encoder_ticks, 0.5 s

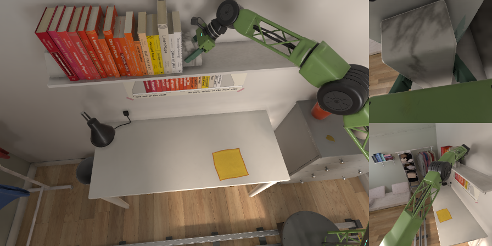R joints 2 55 34 37 63 123, 1230 82 1465, 49 51 -71, 72 -69 0, 67. Torso joints 845. Base. Camera 760 617 2093, 34 -37 -87, -75 -66 -2
2074,2677,2429,2464,2765,3445,67,845,0,0,2048

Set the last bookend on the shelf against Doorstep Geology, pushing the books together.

2075,2678,2430,2468,2766,3441,82,845,0,0,2047
